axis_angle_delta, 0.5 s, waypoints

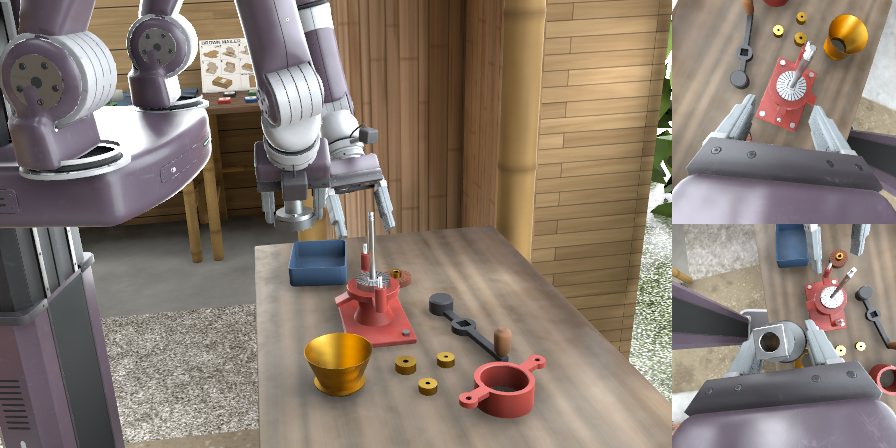R 307 -67 247, -12 56 -82, 98 19 -1, 58. L 399 110 151, 25 -52 -81, -91 -41 -2, 76. Base. Camera 453 -956 552, -9 93 -35, 100 8 -5

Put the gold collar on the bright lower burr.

right position: 0.1 0.1 0.1; rotation: -0.88 0.48 0.00 0.1; gripper: 4.7
left position: 3.3 11.3 -6.0; rotation: 0.13 0.28 0.95 2.2
base: 0.0 0.0 0.0
